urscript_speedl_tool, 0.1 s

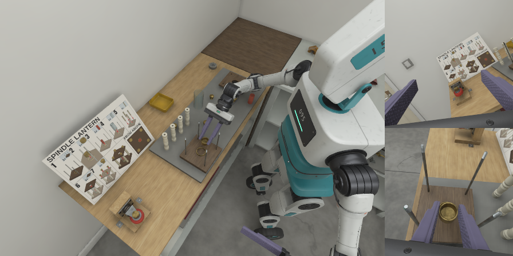R 75 894 567, -42 73 -54, -78 0 62, 37. L 134 697 82, -83 7 55, 53 40 75, 128. Base. Camera 1012, 1 82 58, 100 -2 0

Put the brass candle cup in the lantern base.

speedl(in_tool([-0.010, -0.003, 0.135, 0.17, -0.02, -0.18]), a=5) # right
rq_move(204) # right
speedl(in_tool([0.000, 0.000, 0.000, 0.00, 0.00, 0.00]), a=5) # left
rq_move(0) # left
set_base([0.000, 0.000, 0.00])
